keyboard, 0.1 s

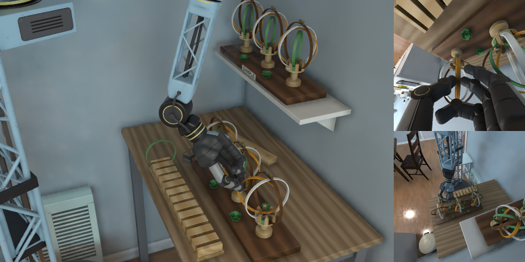R 119 755 980, 64 74 -20, 35 -5 94, 5, tips 0 -17 176, 30 18 178, 0 11 177, -30 -25 119. Base. Camera 949, 0 51 86, 100 0 0

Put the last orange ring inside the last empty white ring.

> d4 s2 x5
